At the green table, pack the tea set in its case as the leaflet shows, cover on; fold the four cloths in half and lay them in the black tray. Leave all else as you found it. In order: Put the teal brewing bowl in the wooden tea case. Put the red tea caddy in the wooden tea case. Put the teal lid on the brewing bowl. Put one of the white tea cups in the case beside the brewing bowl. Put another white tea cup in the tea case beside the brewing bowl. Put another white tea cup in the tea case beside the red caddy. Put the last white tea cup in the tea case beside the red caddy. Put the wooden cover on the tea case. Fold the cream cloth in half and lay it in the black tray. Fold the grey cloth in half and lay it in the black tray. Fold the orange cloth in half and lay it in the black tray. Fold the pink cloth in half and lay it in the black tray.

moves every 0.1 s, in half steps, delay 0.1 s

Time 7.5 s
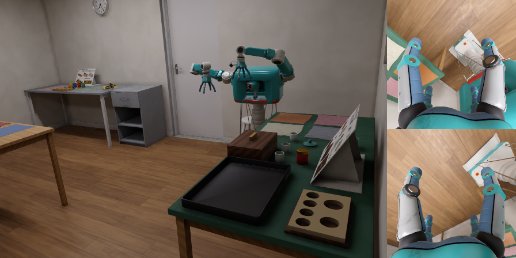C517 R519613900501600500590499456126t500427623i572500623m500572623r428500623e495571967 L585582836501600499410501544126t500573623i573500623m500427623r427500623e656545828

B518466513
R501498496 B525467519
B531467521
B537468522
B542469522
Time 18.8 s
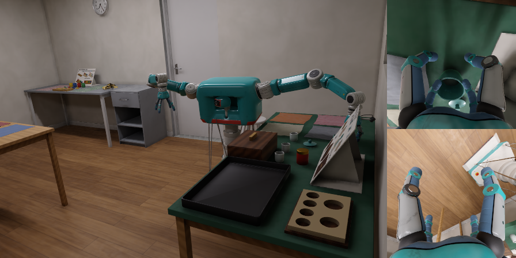C517 R441613750501600500591499457126t500427623i572500623m500572623r428500623e416571817 L703644631499600502535502406064t500539623i541500623m500462618r459500623e678571695

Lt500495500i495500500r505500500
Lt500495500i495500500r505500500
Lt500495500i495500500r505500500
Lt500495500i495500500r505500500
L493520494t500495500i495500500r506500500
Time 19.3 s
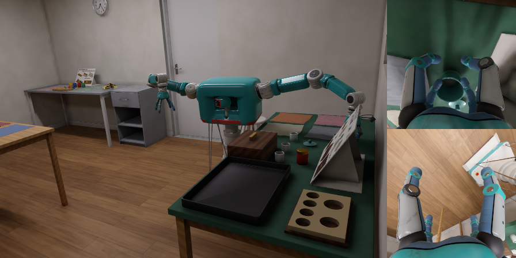C517 R441613750501600500590499457126t500427623i572500623m500572623r428500623e416571817 L703644631500600502535502406055t500532623i534500623m500464618r464500623e678571695

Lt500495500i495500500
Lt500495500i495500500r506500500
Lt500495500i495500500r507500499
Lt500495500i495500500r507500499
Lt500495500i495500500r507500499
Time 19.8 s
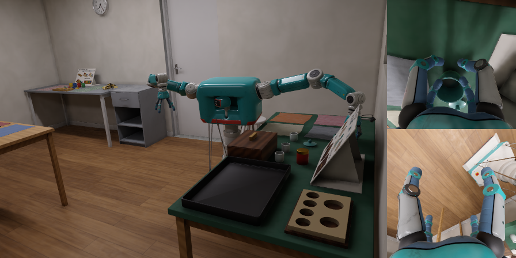C517 R441613750501600500590499457126t500427623i572500623m500572623r428500623e416571817 L703644631500600502535502406047t500524623i527500623m500464618r469500624e678571696

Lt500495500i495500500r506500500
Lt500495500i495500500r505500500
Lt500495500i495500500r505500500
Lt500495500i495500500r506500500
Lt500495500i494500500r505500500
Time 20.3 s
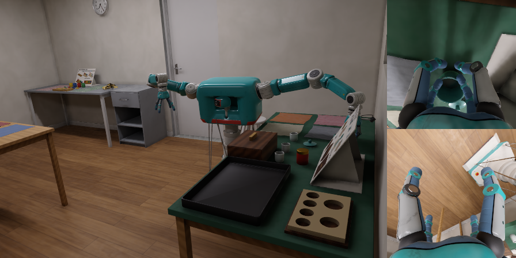C517 R441613750501600500590499457126t500427623i572500623m500572623r428500623e416571817 L703645631500600502535501406037t500516623i519500623m500465618r478500623e678571696

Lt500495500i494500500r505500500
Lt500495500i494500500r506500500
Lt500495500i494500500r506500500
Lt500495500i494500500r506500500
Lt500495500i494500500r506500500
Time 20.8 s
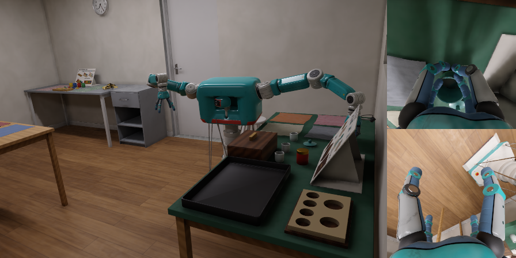C517 R441613750501600500591499457126t500427623i572500623m500572623r428500623e416571817 L703645631500600502534501406030t500509623i512500624m500466618r485500624e678571696

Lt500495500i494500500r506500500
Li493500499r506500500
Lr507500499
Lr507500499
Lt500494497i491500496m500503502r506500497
